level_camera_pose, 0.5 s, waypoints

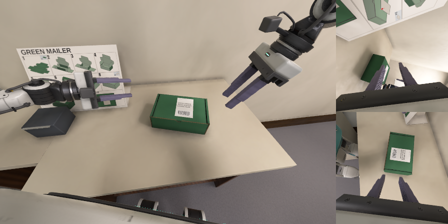R 214 260 298, -37 93 6, 16 0 99, 50. L -167 280 390, 86 25 44, 6 -92 39, 50. Base. Camera 440, 0 74 67, 100 0 0
R553565325463593506516500599050 L458570348586525544506408539050 B500500500

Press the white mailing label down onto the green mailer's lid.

R554565325463593506516500599050 L454569348586525544507408538050
